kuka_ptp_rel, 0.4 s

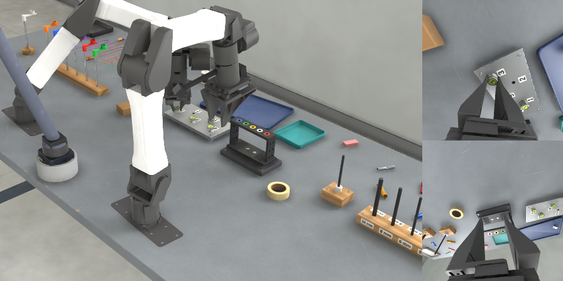R joints 10 -3 97 76 91 10, 308 -254 160, 16 0 -99, 0 100 0, 42. L joints 41 39 72 68 90 -83, 415 45 34, 2 -1 -100, 82 -57 2, 19. Camera -579 -1245 885, 57 65 -51, 76 -65 3

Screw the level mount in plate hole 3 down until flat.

L: PTP_REL {A1 -0.24, A2 -4.77, A3 8.54, A4 -3.42, A5 0.24, A6 -27.79}
L: GRIP(40.0)
